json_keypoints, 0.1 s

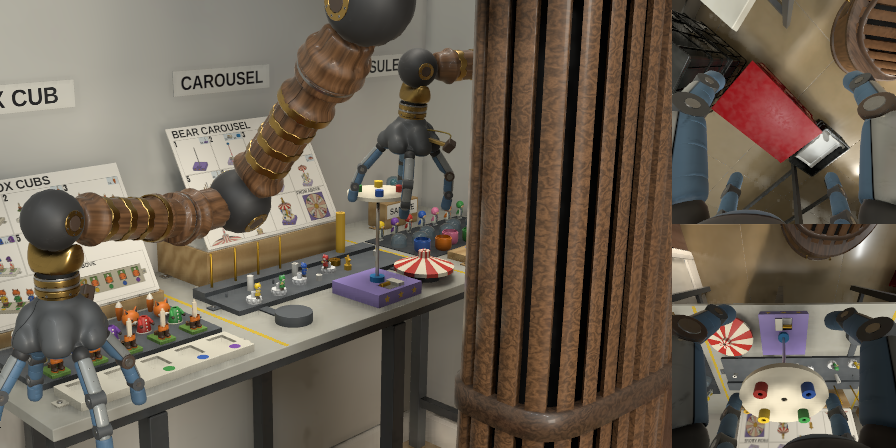R 493 -239 1035, 12 1 -99, 66 75 9, 181, tips 0 -95 180, 83 0 180, 4 106 180, -105 -4 180. L 249 653 901, 0 0 -100, 0 -100 0, 195, tips 0 110 179, 110 0 179, 0 -110 179, -110 0 179. Base. Camera -886 1140 1487, 73 -63 -25, -65 -76 0
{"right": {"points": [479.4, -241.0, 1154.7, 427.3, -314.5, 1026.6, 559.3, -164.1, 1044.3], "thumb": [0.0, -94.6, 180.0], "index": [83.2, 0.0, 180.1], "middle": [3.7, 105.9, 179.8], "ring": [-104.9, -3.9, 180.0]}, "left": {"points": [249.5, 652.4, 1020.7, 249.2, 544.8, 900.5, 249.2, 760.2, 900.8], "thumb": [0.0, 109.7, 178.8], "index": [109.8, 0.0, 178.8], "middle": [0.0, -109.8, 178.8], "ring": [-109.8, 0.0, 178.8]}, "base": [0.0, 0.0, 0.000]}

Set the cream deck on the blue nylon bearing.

{"right": {"points": [478.6, -241.4, 1147.7, 432.0, -309.3, 1020.0, 554.3, -169.9, 1037.1], "thumb": [0.0, -94.7, 180.0], "index": [83.6, 0.0, 180.1], "middle": [0.1, 99.7, 181.7], "ring": [-99.5, -0.1, 181.6]}, "left": {"points": [249.4, 652.2, 1020.8, 249.1, 544.6, 900.6, 249.2, 760.0, 900.9]}, "base": [-0.1, 0.0, 0.000]}
